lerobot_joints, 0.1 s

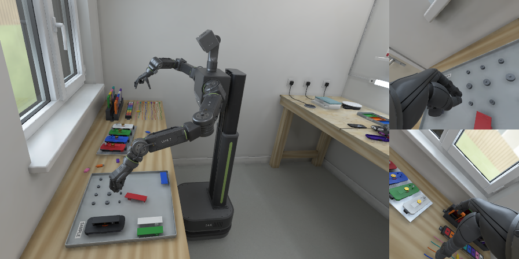R joints 102 72 -91 126 69 -75 56, 481 -266 1083, 0 -1 -100, 100 0 0, 81, tips 13 -11 103, 20 90 104, 5 89 105, -8 34 55, -18 33 50. L joints 54 69 -65 61 66 -42 29, 552 604 880, 0 0 -100, -87 -50 0, 0, tips 13 -32 104, 20 -40 105, 5 -47 106, -8 -35 51, -18 -34 46. Torso joints 738. Base. Camera 416 1402 1525, -18 -89 -42, -98 17 8
{"right_j1.pos": 102.2, "right_j2.pos": 72.5, "right_j3.pos": -91.0, "right_j4.pos": 125.7, "right_j5.pos": 68.9, "right_j6.pos": -74.8, "right_j7.pos": 55.8, "right_grip.pos": 100, "right_thumb_x.pos": 12.7, "right_thumb_y.pos": -10.7, "right_thumb_z.pos": 103.2, "right_index_x.pos": 20.0, "right_index_y.pos": 89.6, "right_index_z.pos": 103.9, "right_middle_x.pos": 5.1, "right_middle_y.pos": 89.1, "right_middle_z.pos": 105.0, "right_ring_x.pos": -8.0, "right_ring_y.pos": 34.2, "right_ring_z.pos": 55.2, "right_little_x.pos": -18.0, "right_little_y.pos": 32.9, "right_little_z.pos": 50.2, "left_j1.pos": 54.2, "left_j2.pos": 69.0, "left_j3.pos": -64.9, "left_j4.pos": 60.8, "left_j5.pos": 65.8, "left_j6.pos": -42.4, "left_j7.pos": 29.1, "left_grip.pos": 0, "left_thumb_x.pos": 13.3, "left_thumb_y.pos": -31.6, "left_thumb_z.pos": 104.3, "left_index_x.pos": 19.7, "left_index_y.pos": -40.2, "left_index_z.pos": 104.9, "left_middle_x.pos": 5.5, "left_middle_y.pos": -47.0, "left_middle_z.pos": 105.8, "left_ring_x.pos": -8.2, "left_ring_y.pos": -34.7, "left_ring_z.pos": 51.1, "left_little_x.pos": -17.9, "left_little_y.pos": -34.1, "left_little_z.pos": 46.2, "t1.pos": 737.6, "forward.pos": 0.0, "left.pos": 0.0, "turn_left.pos": 0.0}

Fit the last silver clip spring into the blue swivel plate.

{"right_j1.pos": 102.2, "right_j2.pos": 72.4, "right_j3.pos": -91.0, "right_j4.pos": 125.7, "right_j5.pos": 68.9, "right_j6.pos": -74.8, "right_j7.pos": 55.8, "right_grip.pos": 99, "right_thumb_x.pos": 12.7, "right_thumb_y.pos": -10.8, "right_thumb_z.pos": 103.3, "right_index_x.pos": 19.9, "right_index_y.pos": 89.5, "right_index_z.pos": 103.9, "right_middle_x.pos": 5.0, "right_middle_y.pos": 89.3, "right_middle_z.pos": 104.9, "right_ring_x.pos": -8.0, "right_ring_y.pos": 34.4, "right_ring_z.pos": 54.5, "right_little_x.pos": -17.9, "right_little_y.pos": 32.9, "right_little_z.pos": 49.6, "left_j1.pos": 55.2, "left_j2.pos": 69.8, "left_j3.pos": -64.3, "left_j4.pos": 61.9, "left_j5.pos": 66.0, "left_j6.pos": -44.2, "left_j7.pos": 28.8, "left_grip.pos": 0, "left_thumb_x.pos": 13.1, "left_thumb_y.pos": -37.1, "left_thumb_z.pos": 102.6, "left_index_x.pos": 20.1, "left_index_y.pos": -41.9, "left_index_z.pos": 105.4, "left_middle_x.pos": 5.2, "left_middle_y.pos": -41.8, "left_middle_z.pos": 103.6, "left_ring_x.pos": -8.2, "left_ring_y.pos": -34.8, "left_ring_z.pos": 50.9, "left_little_x.pos": -17.6, "left_little_y.pos": -34.2, "left_little_z.pos": 46.2, "t1.pos": 737.5, "forward.pos": -0.1, "left.pos": 0.0, "turn_left.pos": 0.0}
